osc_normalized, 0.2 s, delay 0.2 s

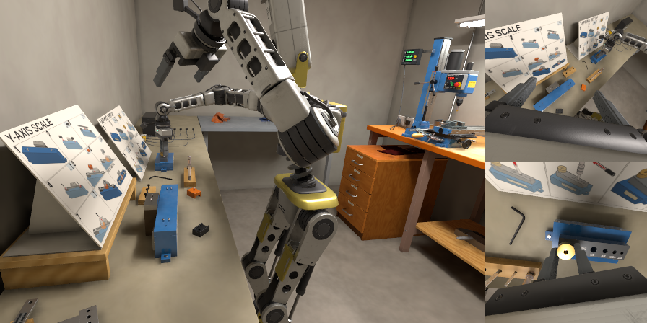R 481 -432 83, 0 0 -100, 31 -95 0, 31. L 423 189 452, 41 -62 -67, -79 -60 8, 110. Base. Camera 449 893 480, -25 -92 -32, -97 24 5

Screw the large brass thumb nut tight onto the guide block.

[0.000, 0.005, -0.001, 0.001, 0.014, -0.714, 0.62, 0.000, 0.000, 0.000, 0.000, 0.000, 0.000, -1.00, 0.000, 0.000, 0.000]
